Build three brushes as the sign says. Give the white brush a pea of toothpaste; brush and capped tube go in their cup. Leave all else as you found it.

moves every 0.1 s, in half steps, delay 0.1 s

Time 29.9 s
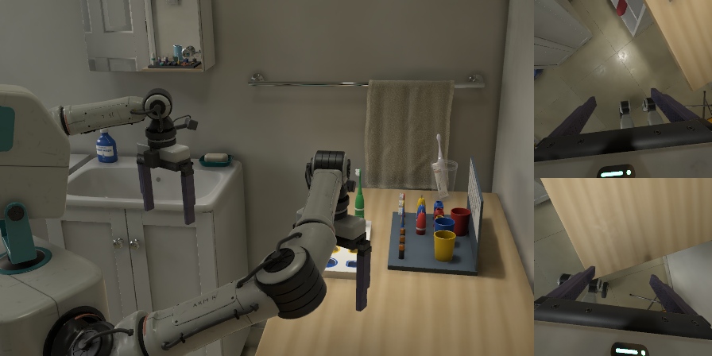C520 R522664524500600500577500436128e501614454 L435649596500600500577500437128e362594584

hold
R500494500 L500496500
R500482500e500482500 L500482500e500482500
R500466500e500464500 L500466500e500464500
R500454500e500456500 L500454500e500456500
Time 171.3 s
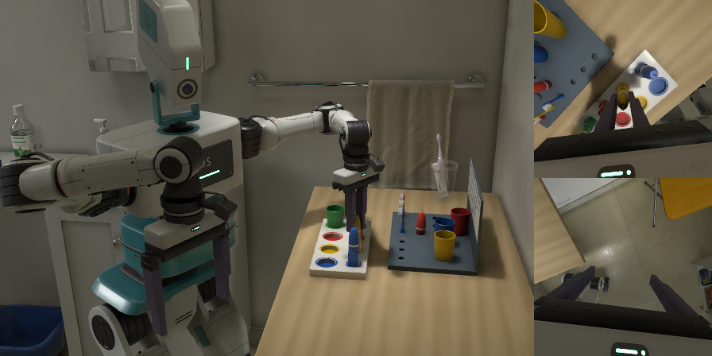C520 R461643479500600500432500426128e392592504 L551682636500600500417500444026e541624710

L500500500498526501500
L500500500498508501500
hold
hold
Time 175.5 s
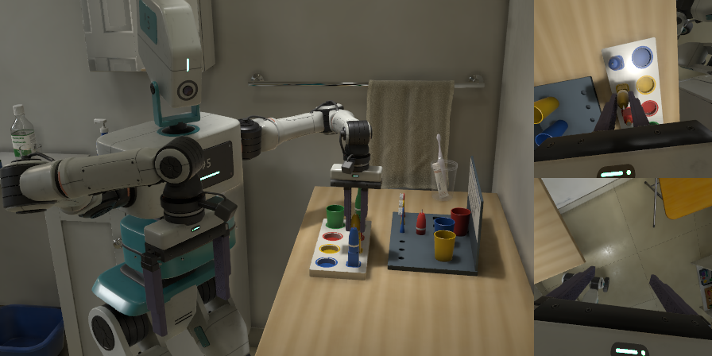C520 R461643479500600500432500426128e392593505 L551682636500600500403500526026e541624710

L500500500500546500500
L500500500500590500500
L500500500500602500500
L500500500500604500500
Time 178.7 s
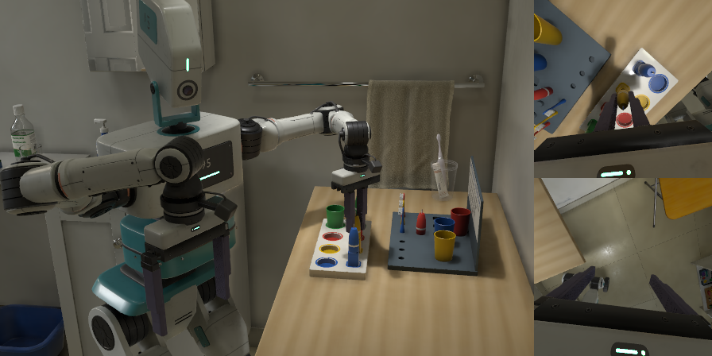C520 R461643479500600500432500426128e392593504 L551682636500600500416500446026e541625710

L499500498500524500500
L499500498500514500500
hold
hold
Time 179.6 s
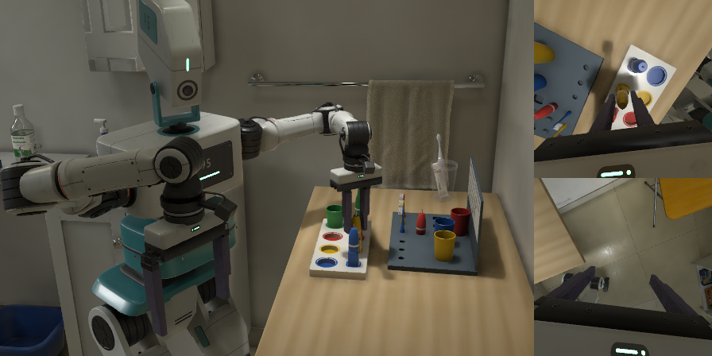C520 R461642479500600500432500426128e392593504 L551682636500600500409500458036e541625710

L500500500500396500500
L500500500501394502500
L500500500500394500500
L500500500500394500500
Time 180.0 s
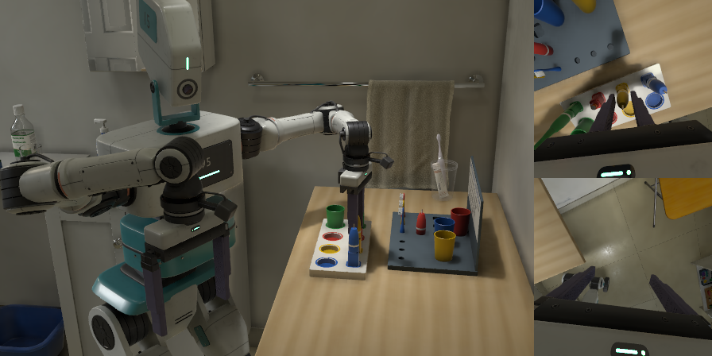C520 R461643479500600500432500426128e392593504 L551682636500600500467500406036e541625710

L500500500500392500500
L500500500500392500500
L500500500500394500500
L500500500500394500500
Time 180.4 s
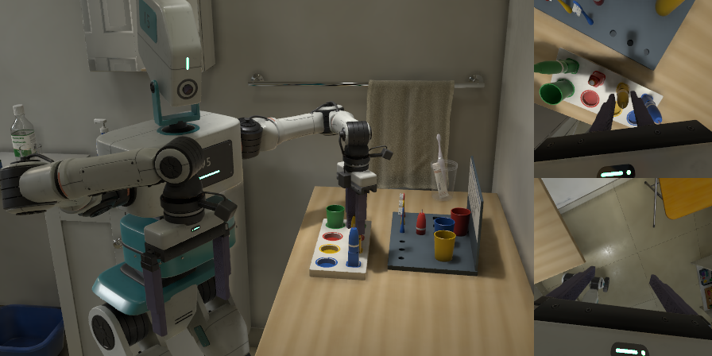C520 R461643479500600500432500426128e392593504 L551682636500600500546500411036e542625710

Re501500502 L500500500500394500500e498492504
L500500500500394500500
L500498500499394498500
L498500501500394500500
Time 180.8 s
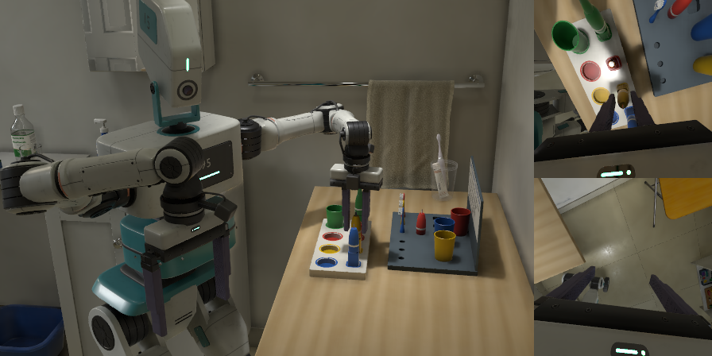C520 R460643479500600500432500426128e392593504 L551682636500600500596500473036e542624710

L500500500500392500500
L500500500500392500500
L500500500500394500500
L500500500500394500500
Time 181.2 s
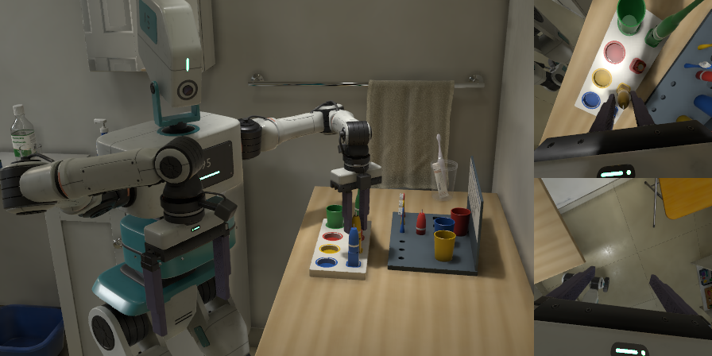C520 R461643479500600500432500426128e392593504 L551682636500600500586500552036e542624710

L500500500499394498500
L500500500499394498500
L500500500500394500500
L500500500501400502464
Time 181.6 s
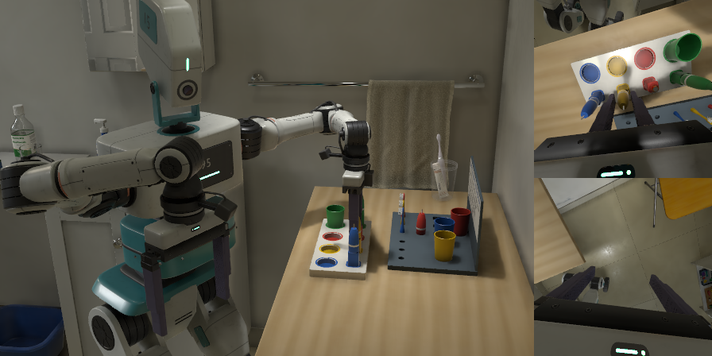C520 R460642479500600500432500426128e392593504 L551682636500600500521500598036e541625710

L500500500500434500500
L500500500500472500500
hold
hold
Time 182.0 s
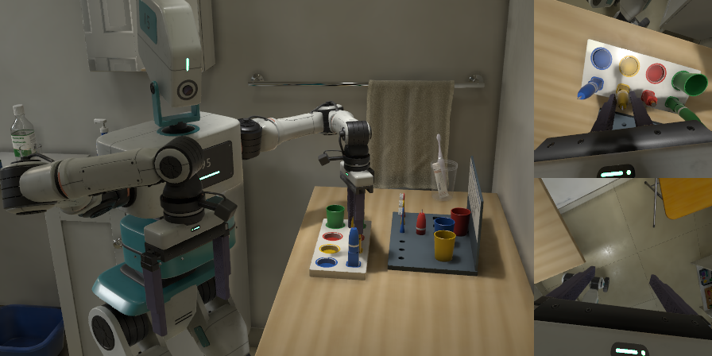C520 R460642479500600500432500426128e392593504 L551682636500600500480500598026e541625710

hold
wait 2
L500500500500540500500
L500502500500580500500
Re500502500 L500502500500592500500e497494503
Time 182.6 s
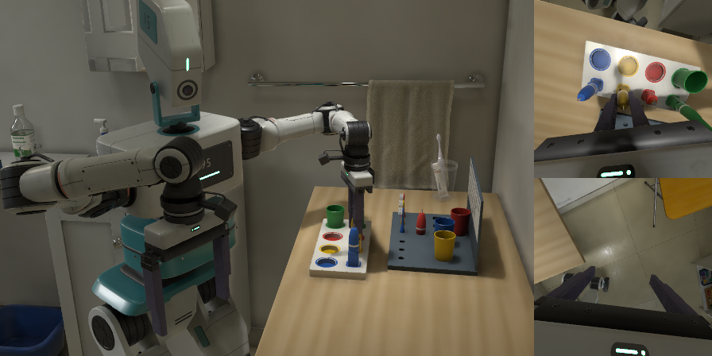C520 R461643479500600500432500426128e392593504 L551682636500600501493499600026e542625710

L500500500498594501500
L502500499498594501500
L499500498498588501500
L499500498499566498500
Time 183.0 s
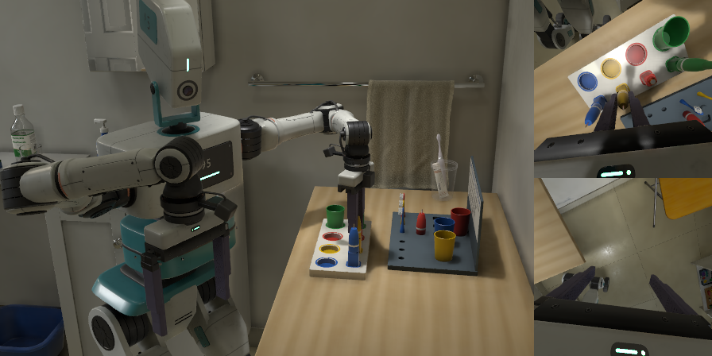C520 R461642479500600500432500426128e392593504 L551682637500600501560500580026e541624710

L499500498498544501500
L499500498498534501500
L499500498498532501500
L499500498498530501500
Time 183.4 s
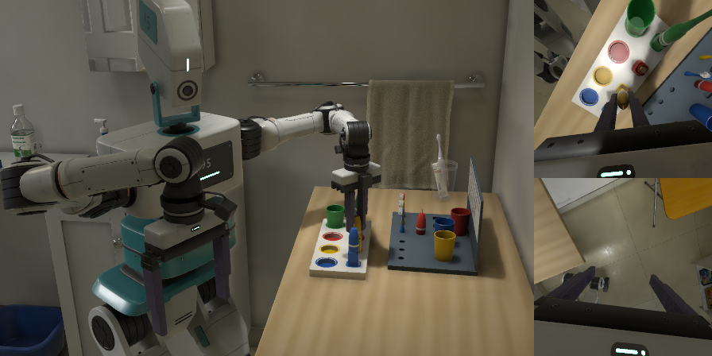C520 R461642479500600500432500426128e392593504 L551682637500600501586499550026e541624710

L499500498498530501500
L499500498498532501500
L499500498498530501500
L499500498498530501500
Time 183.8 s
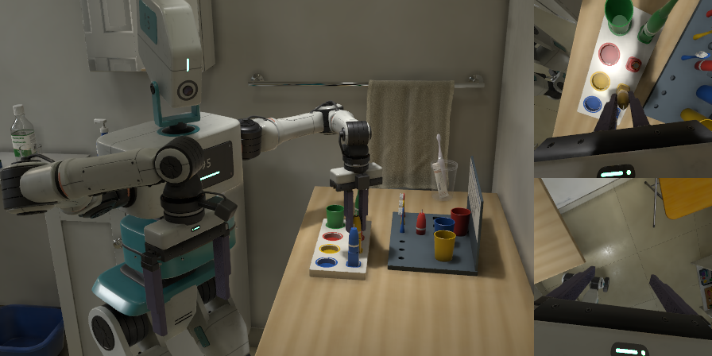C520 R461642479500600500432500426128e392593504 L551682637500600500596499528026e541625710

L499500498498530501500
L499500498500530500500
L499502498500532500500
L499502498500532503500
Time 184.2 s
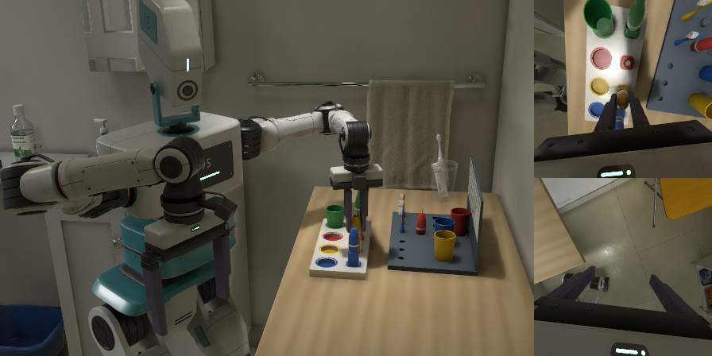C520 R461642479500600500432500426128e392593504 L551682636501600500600499505026e541625710

L500500500500492500500
hold
hold
hold
